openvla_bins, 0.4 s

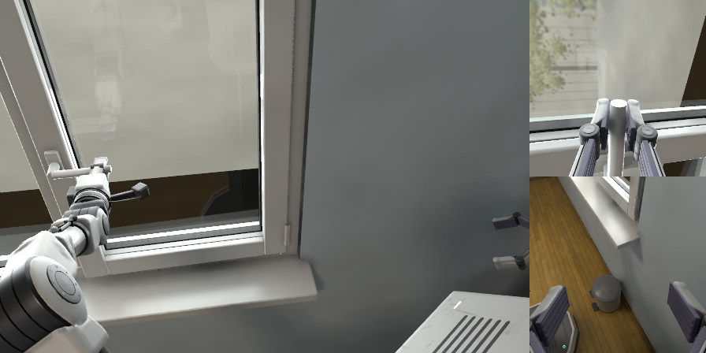R 477 139 1032, -80 21 56, 31 -65 69, 96. L -349 -18 1062, -15 -50 85, 4 86 51, 15. Camera 2099, -1 -75 -66

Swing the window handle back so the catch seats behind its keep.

129 128 128 128 128 128 255 127 124 132 128 132 129 0
